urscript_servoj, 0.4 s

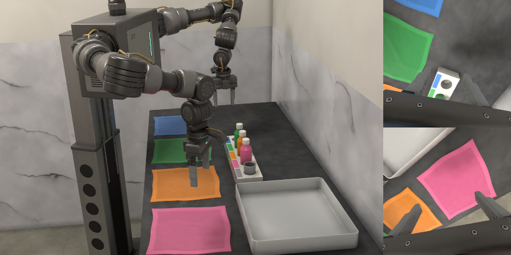R joints 96 50 -113 113 -72 -3 152, 461 -347 183, 0 0 -100, 0 -100 0, 110. L joints 99 48 -120 136 -69 -13 -65, 360 307 181, 1 0 -100, 86 52 0, 65. Torso joints 842. Base. Camera 879 -1537 855, -32 87 -38, 94 32 -5
servoj([1.6811, 0.8674, -1.9735, 1.9668, -1.2494, -0.0535, 2.6472]) # right
rq_move(0) # right
servoj([1.7204, 0.8420, -2.0927, 2.3811, -1.2039, -0.2266, -1.1284]) # left
rq_move(105) # left
set_torso([0.842])
set_base([0.000, 0.000, 0.0000])

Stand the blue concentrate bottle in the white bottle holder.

servoj([1.6814, 0.8679, -1.9736, 1.9682, -1.2499, -0.0545, 2.6481]) # right
servoj([1.7407, 1.2068, -2.1342, 2.4619, -1.2624, -0.2729, -1.3306]) # left
set_base([0.000, 0.000, -0.0001])
